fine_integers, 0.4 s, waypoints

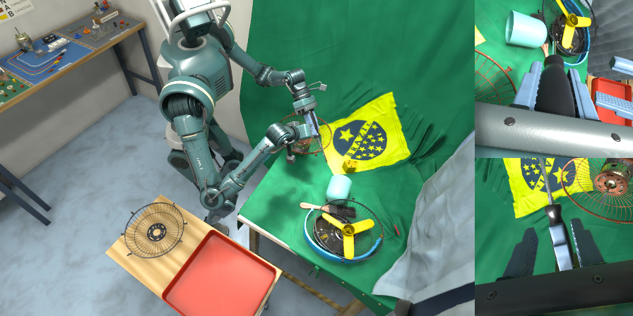R 468 -145 1039, 54 61 -58, -78 12 -61, 41. L 495 -81 1015, 45 -61 -66, -46 -79 41, 29. Base. Camera 340 -892 1820, -12 61 -78, 99 15 -4
46750,-14493,103899,-16379,14529,-47,4052,49539,-8142,101540,23940,-4295,8062,2949,0,0,0

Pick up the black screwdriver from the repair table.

46751,-14552,103971,-16388,14518,-40,4052,49456,-7972,101648,24041,-4800,8126,0,-3,1,0
